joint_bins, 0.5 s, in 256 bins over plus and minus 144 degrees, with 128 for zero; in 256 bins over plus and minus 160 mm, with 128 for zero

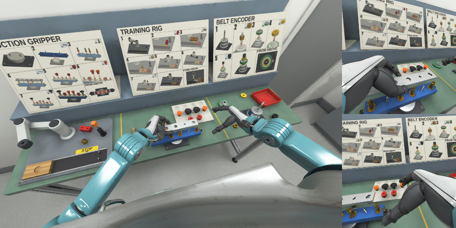R joints -33 48 7 129 32 -33 71, 364 -286 127, 30 63 -72, 90 -43 0, 96, tips 15 -12 123, 21 106 124, 4 106 125. L joints 12 10 -48 111 6 -52 70, 383 -86 114, 0 -73 -69, -100 -1 0, 15, tips 15 -26 124, 15 -67 125, 6 -44 63. Torso joints 419. Base. Head -14 54. Camera 106 -18 615, 56 -14 -81, -25 -97 0

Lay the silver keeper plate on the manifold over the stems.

128 128 128 128 128 128 128 255 128 128 128 128 128 128 128 128 128 127 126 126 126 124 129 129 0 128 128 128 128 128 128 128 128 128 128 128 128 128 128 128
